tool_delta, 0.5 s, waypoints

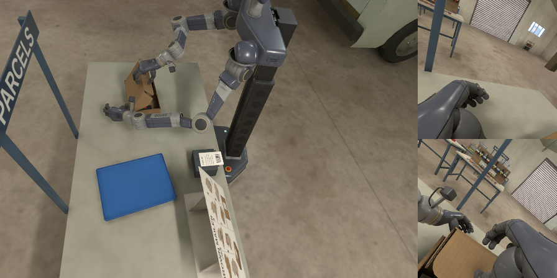R -206 912 992, -27 96 -8, -92 -28 -27, 43, tips 15 18 124, 24 76 125, 6 76 125, -10 40 66, -21 39 59. L -343 1048 932, -19 47 86, 98 1 21, 78, tips 14 -1 124, 21 -94 125, 4 -94 125, -13 -95 122, -27 -95 107. Base. Camera 1117, 12 80 58, 99 -15 0

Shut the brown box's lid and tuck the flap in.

R499460525459499500501t500500500i500500501m500500500r500500499l499500499 L501501500500499499506t502505499i500500500m500500500r500500500l500500500 B500500500
